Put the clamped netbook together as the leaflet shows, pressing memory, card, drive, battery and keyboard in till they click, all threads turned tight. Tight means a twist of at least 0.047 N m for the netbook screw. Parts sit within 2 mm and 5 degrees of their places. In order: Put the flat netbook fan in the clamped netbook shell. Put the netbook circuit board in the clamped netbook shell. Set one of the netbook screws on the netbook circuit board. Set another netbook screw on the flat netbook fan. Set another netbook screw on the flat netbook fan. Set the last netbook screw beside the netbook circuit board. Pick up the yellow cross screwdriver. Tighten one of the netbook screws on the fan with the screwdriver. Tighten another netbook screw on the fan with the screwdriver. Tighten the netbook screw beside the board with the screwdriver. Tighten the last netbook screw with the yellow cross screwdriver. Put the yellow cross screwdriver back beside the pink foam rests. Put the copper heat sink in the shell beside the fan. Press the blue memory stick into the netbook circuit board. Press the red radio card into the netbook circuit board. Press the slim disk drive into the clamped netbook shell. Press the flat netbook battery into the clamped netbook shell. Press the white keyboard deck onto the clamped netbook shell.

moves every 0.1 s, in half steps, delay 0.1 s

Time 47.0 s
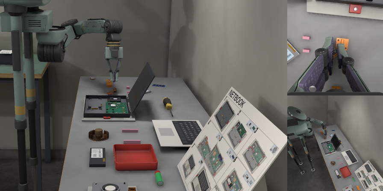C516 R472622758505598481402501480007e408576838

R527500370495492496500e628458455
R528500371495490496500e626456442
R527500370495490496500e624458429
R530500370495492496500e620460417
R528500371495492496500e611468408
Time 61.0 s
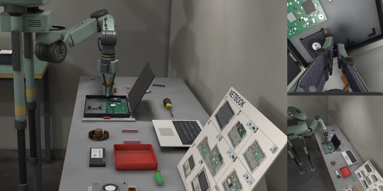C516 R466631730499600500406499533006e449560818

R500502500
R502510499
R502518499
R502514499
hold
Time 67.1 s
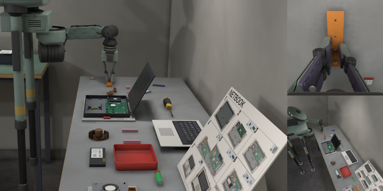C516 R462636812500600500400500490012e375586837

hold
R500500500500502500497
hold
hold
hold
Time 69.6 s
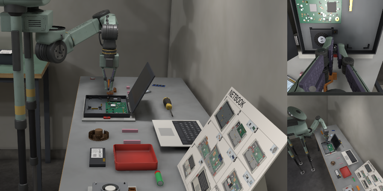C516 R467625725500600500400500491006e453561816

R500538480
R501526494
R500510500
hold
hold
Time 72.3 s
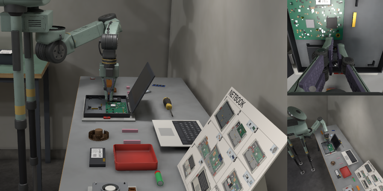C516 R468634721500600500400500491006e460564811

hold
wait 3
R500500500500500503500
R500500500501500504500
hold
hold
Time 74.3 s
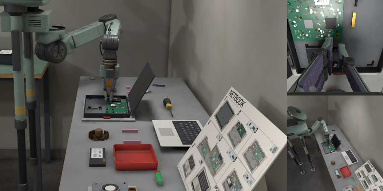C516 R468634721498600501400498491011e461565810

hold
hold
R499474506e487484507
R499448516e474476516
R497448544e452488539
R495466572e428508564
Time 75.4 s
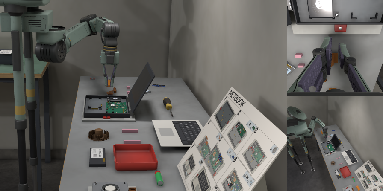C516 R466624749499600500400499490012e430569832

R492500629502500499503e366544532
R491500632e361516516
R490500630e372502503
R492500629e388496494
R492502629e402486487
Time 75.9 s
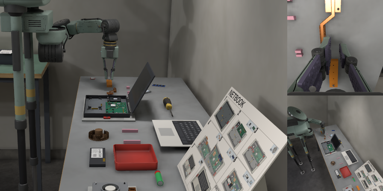C516 R463624783499600499400499490015e394577839

R491502625e421490486
R493502613502500499500e440506489
R494506595
R496514570
R499528540
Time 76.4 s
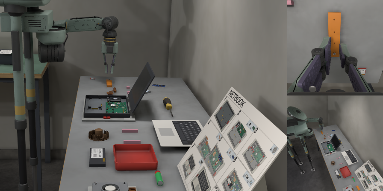C516 R461624813500600499400500490015e375578836

R501538522
R501526509
R500510503502500499500
hold
hold
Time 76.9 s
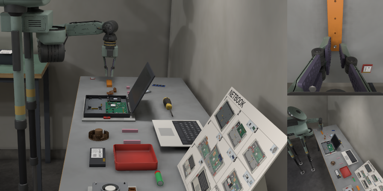C516 R461631819500600500400500490015e373583836

R502512499
R502522499e500504500
R500526500
R498518501
R500510500
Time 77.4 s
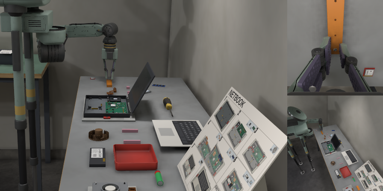C516 R461634819500600500400500490015e373584836

hold
hold
hold
R500500500500500500492
hold
hold
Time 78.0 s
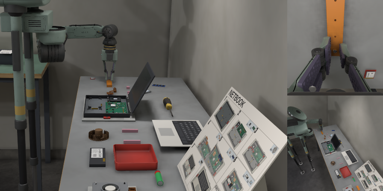C516 R461636819500600500400500490014e373584836

hold
hold
hold
R500500500500500500497
hold
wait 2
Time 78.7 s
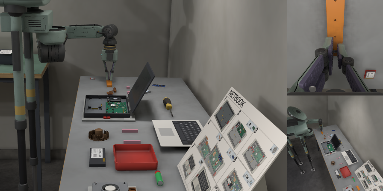C516 R461636819500600500400500490007e373585836

hold
R499472498
R500446493
R502440472e514462500
R504452443e523462501
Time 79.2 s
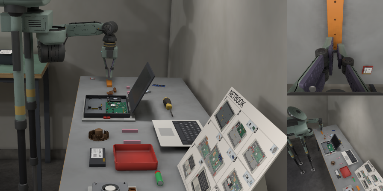C516 R461630819500600500400500490006e373582836

R505470415e532468504
R507488397e545478507
R508498384e557476508
R507502379e571472506
R508502374e588466503
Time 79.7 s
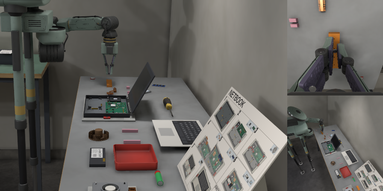C516 R462623796500600501400500490006e383574837

R508500374e599462498
R508500374e611460490
R508502374e620458478
R510502373e629452464
R509500375e639476457
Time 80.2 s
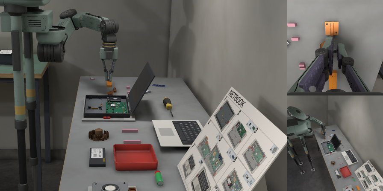C516 R464623763500600501400500490006e411562835

R508500374e648494446
R508500374e650506432
R508500381e638510421
R508502391e614502416
R507510407e597518423
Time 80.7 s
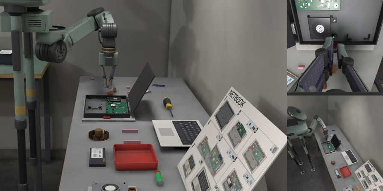C516 R466623730500600501400500490006e448559818

R506522429e575530439
R503536456
R502540479
R501526494
hold
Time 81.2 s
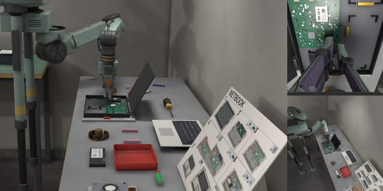C516 R467630714500600501400500490006e466564804

hold
hold
R500510500
R500518500
R500514500
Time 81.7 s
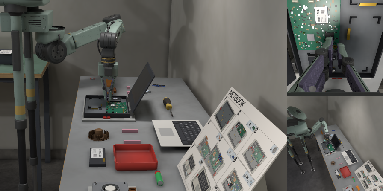C516 R467632714500600500400500490006e466565804

hold
hold
R500500500500500497500
hold
hold
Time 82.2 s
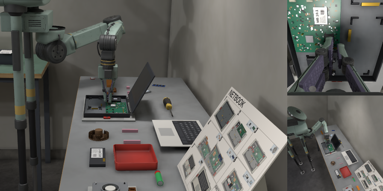C516 R467633714501600500400501490006e466565804

hold
R500502500
R500504500
R500504500
R500504500
hold
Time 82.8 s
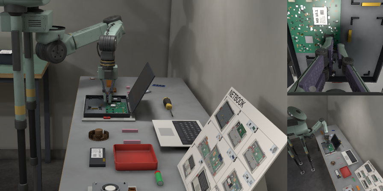C516 R467634714501600500400501490006e467565804

hold
hold
R500500500500500500506
hold
hold
hold
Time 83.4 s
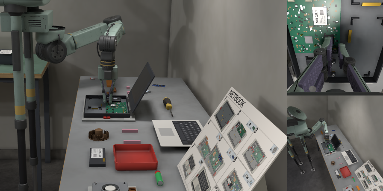C516 R467634714501600500400501490012e467566804

hold
hold
R502470499500500500534
R501438494500498500500e490470497
R504418485500482500500e494458485
R506410474500464500500e511474470
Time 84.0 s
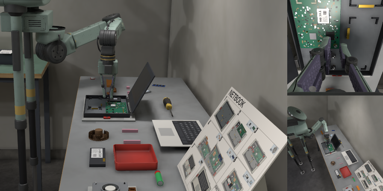C516 R467626713501600500401501488019e466563804

R510402459500448500500e517466456
R512396447500436500500e524464441
R514388441501428502500e523458432
R518388443500422503500e517456431
R536402457500420500500e514468443
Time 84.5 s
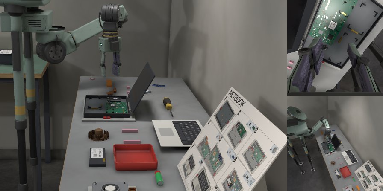C516 R471599701501600501421501439046e470553791

R557418476500418500500e505474462
R582446505500418500500
R601470528500420500500
R613488544499424498500e500512514
R622498553499424498500e505520514
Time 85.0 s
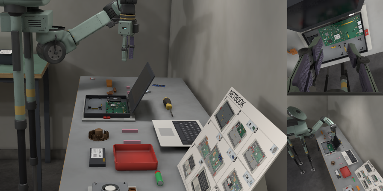C516 R490582701499600501483501402046e469545784

R626502555499424498500e502508506
R623502555500424497500e499496498
R620508554502420499500e503496490
R612522550502420499500e508502487
R593548544500420497500e510512493
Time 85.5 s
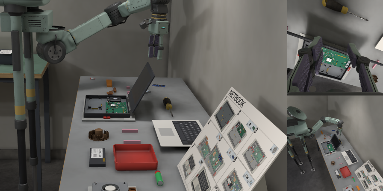C516 R522583715498600500552501414046e471548784

R566574534500420497500e509522506
R540600521500422497500e507530517
R519620513500422497500e509540526
R506616508500434497500e513556528
R503602508502442499500e512558523
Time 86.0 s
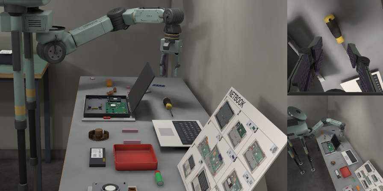C516 R535607722499600500595501469046e473554786

R502576503500456500500e508540514
R501558502500468500500e504524509
R500548500499474498500e503518508
R498542501499476498500e502512506
R498526501500484500500
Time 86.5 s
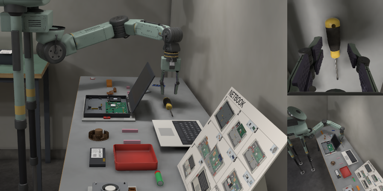C516 R535625722500600500600500504046e475564790

hold
R500500500
hold
R500502500
R497516500
R496530501500498500500
R497536502
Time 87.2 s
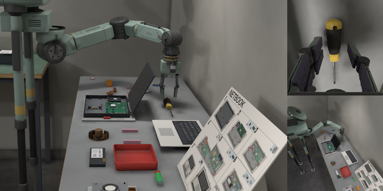C516 R535629722500600500600500508046e476566790

R498534501
R500534500
R500530500
R499518498
hold
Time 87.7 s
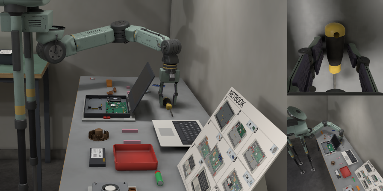C516 R535638723500600500600500509046e476571791

hold
hold
R500500500500500500481
hold
hold
hold
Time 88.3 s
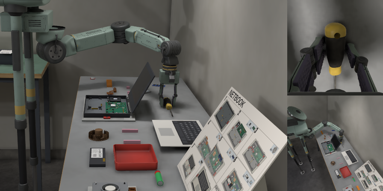C516 R534638722500600500600500509038e476571791

hold
hold
R500500500500500500493
R500500500500500500504
hold
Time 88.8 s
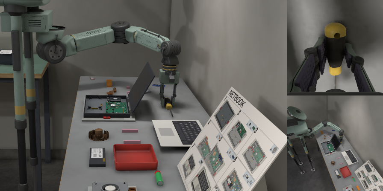C516 R534638722500600500600500509032e477571791

hold
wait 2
R500472500e496480498
R500442503e492466499
R500424517e484464509
R497428537e478468521
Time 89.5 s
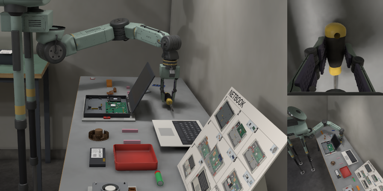C516 R534631723500600500600500509032e476567791

R493450566e466476542
R489474591500500500500e456486559
R485492609e449498569
R483496620e441500572
R475498624e434502572
